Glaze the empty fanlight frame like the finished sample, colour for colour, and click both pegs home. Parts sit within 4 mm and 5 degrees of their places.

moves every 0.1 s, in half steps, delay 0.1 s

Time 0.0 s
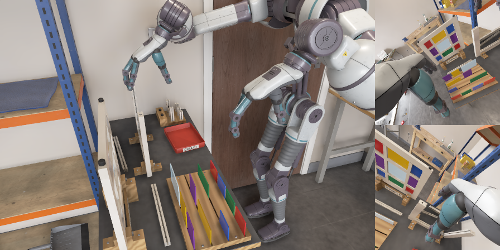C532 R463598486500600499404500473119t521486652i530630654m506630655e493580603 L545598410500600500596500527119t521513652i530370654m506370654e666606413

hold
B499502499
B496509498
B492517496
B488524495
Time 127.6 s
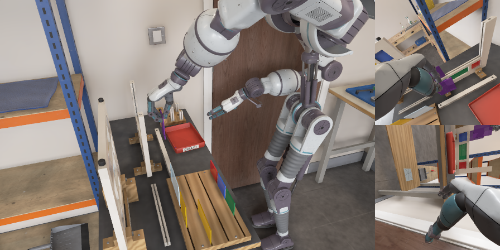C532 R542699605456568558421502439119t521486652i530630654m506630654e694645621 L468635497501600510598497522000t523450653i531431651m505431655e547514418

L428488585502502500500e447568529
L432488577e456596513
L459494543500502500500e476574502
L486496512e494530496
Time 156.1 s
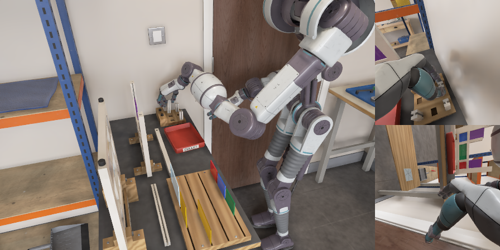C532 R542699605456568558421502438119t521486652i530630654m506630654e694644621 L468676600491593535597499526020t529462654i530429655m505416654e557649489

hold
L500484500
L500466498
L496444486
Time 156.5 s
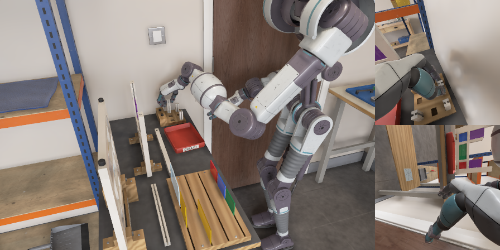C532 R542699605456568558421502438119t521486652i530630654m506630654e694645621 L468674599491593535597499526018t530460654i530427655m505416654e556648489

L493432468e478480476
L487426444500502500500
L482428426498504498500
L480440414
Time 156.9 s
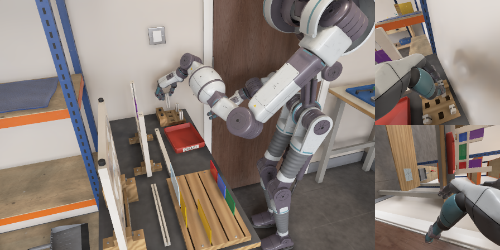C532 R542699605456568558421501438119t521486652i530630654m506630654e694644621 L466660591491593535597500525018t530459654i530426655m505416654e552644481

L478444410500502498500e489476432
L478452406500502498500e492476426
L476450405e493474428
L476454405498502498500
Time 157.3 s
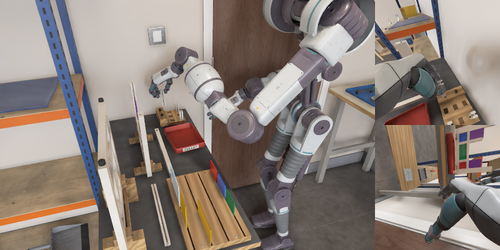C532 R542699605456568558421502438119t521486652i530630654m506630654e694644621 L462648571493594535597499523018t531459654i530426655m505416654e551640466

L476450405498504500500
L476456405
L472460403500502498500e503472434
L466468403500502498500e503468436
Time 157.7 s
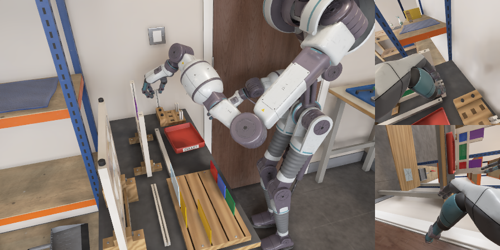C532 R542699605456568558421502438119t521486652i530630654m506630654e694644621 L457638551494594534598499521018t531459654i530426655m505416654e551634452

L458480403e505472440
L452496405500502498500e509476446
L448504409
L450510423500502500500
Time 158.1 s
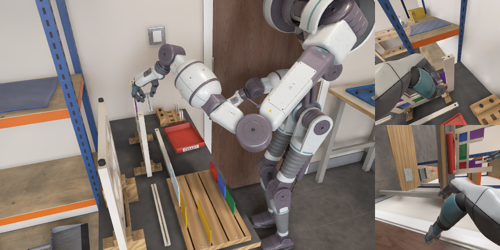C532 R542699605456568558421502438119t521486652i530630654m506630654e694644621 L448635530496594534598497520018t531459654i530426655m505416654e553628440

L455524441
L467530469
L480528494498500502500
L492522504
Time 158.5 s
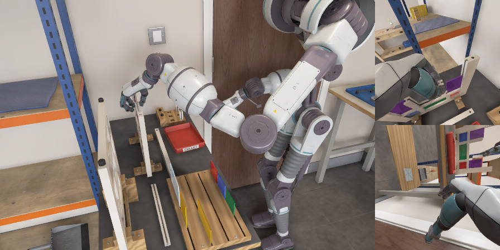C532 R542699605456568558421502438119t521486652i530630654m506630654e694644621 L440639519496594534598497519018t531459654i530426655m505416654e554628438

L496512504
hold
hold
hold
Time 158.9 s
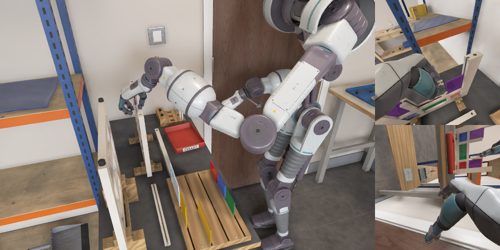C532 R542699605456568558421502438119t521486652i530630654m506630654e694645621 L439642520496594533598498519018t531459654i530426655m505416654e554628439

hold
hold
L506504504498492506500
L510508506496486512500
L510510510496490510500
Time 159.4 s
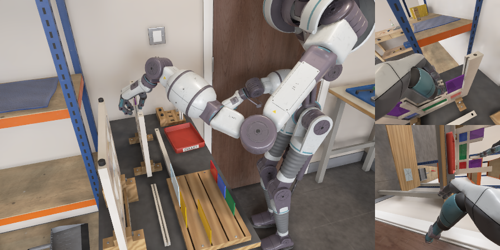C532 R542699605456568558421502438119t521486652i530630654m506630654e694644621 L439642520492594532597501523018t531459654i530426656m505416654e555630440

L504506510
L498502508
L496502506
L498500504502500500500
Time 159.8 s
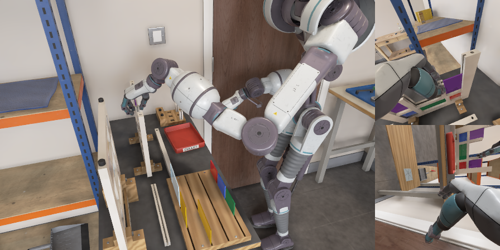C532 R542699605456568558421502438119t521486652i530630654m506630654e694645621 L440643522488594531597504525018t531459654i530426656m505416654e556631441

L500500504
L500500504504500502500
L498502506504500502500
L498504504
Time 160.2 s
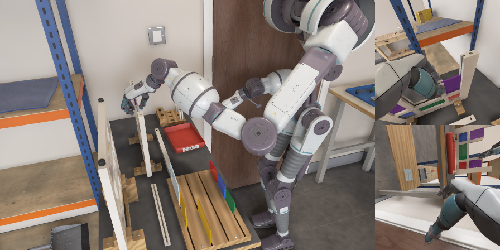C532 R542699605456568558421502438119t521486652i530630654m506630654e694645621 L439643523487594533597504525018t531459654i530426656m505416654e556632441

L498502504502500500500
L500502502
hold
hold
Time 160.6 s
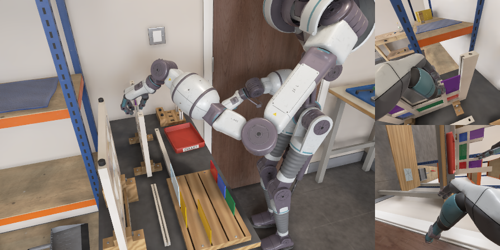C532 R542699605456568558421502438119t521486652i530630654m506630654e694645621 L439644524487593534597504526018t530459654i530426655m505416654e556633442

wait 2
Lt505515499i500491500
Lt508516499
Lt510517498
Lt501509500i500493500
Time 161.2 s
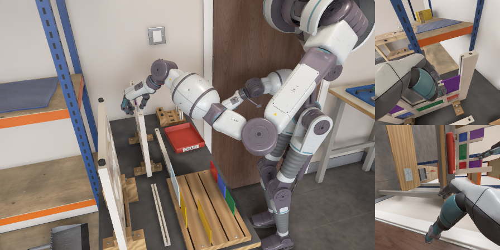C532 R542699605456568558421502438119t521486652i530630654m506630654e694645621 L439644524487593534597504525033t536471653i530419655m505416654e556633442

Lt495498501i500498500
Lt492494501
Lt494494501i500501499
Lt497496500
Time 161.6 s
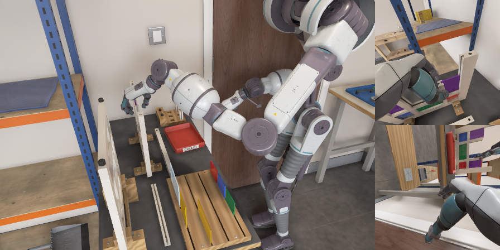C532 R542699605456568558421502438119t521486652i530630654m506630654e694645621 L439644524487593534597504525035t533472653i530416655m505416654e556633442

hold
Lt499499500
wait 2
L500484500
L502468498
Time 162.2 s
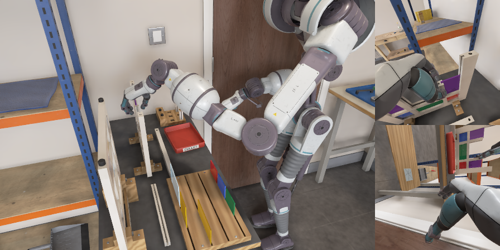C532 R542699605456568558421502438119t521486652i530630654m506630654e694644621 L439644524487593534597504526033t530469653i530416654m505416654e556632442

L508452494e488480486
L518452484498500500500
L537468465494500500500
L555492447490500498500
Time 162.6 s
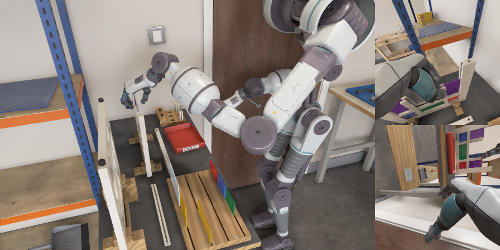C532 R542699605456568558421502438119t521486652i530630654m506630654e694645621 L442634521487594533597505526032t530469653i530416654m505416654e556629437

L569504435490500498500
L575506432490500498500
L577506430488500498500e561488429
L576508428488500498500e564482427
